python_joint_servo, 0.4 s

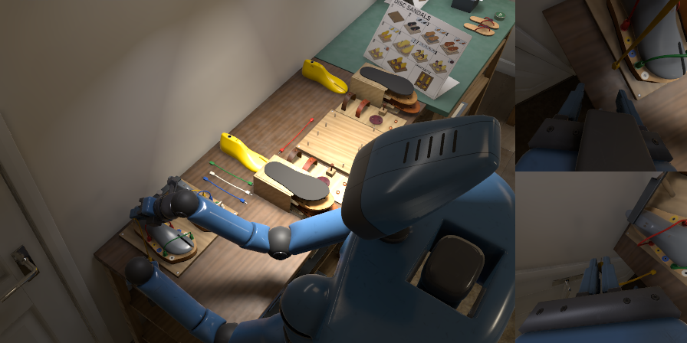R joints -34 50 80 -15 -80 -100, 720 154 1057, 76 21 -61, -42 -55 -72, 11. L joints 9 29 97 21 -105 -37, 645 229 887, 38 -29 -88, -61 -79 0, 60. Torso joints 554. Base. Camera -119 680 2285, 40 -54 -75, -80 -60 0
right.servo_j([-0.602, 0.881, 1.390, -0.266, -1.391, -1.750])
right.gripper.move(0.011)
left.servo_j([0.163, 0.514, 1.699, 0.374, -1.838, -0.648])
left.gripper.move(0.060)
torso.move(0.554)
base.move(0.000, 0.000, 0.000)

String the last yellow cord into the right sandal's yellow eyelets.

right.servo_j([-0.601, 0.880, 1.391, -0.265, -1.391, -1.750])
right.gripper.move(0.000)
left.servo_j([0.124, 0.524, 1.677, 0.337, -1.827, -0.602])
left.gripper.move(0.040)
